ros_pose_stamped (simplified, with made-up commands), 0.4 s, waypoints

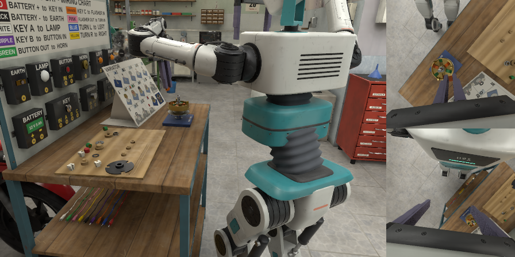R 305 -22 1222, 0 0 -100, 0 100 0, 128. L 537 249 1001, -8 -12 -99, -30 95 -9, 13. Base. Camera -633 664 1264, 85 -40 -36, -42 -91 1
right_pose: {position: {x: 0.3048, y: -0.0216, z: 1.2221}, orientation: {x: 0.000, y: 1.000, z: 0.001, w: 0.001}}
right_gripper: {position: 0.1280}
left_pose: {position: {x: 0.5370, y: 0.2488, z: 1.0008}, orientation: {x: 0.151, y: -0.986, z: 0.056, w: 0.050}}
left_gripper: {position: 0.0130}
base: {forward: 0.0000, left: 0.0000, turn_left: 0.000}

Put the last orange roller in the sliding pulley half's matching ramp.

right_pose: {position: {x: 0.3046, y: -0.0215, z: 1.2220}, orientation: {x: 0.000, y: 1.000, z: 0.001, w: 0.000}}
left_pose: {position: {x: 0.5559, y: 0.2108, z: 0.9769}, orientation: {x: 0.120, y: -0.989, z: 0.060, w: 0.053}}
left_gripper: {position: 0.0071}
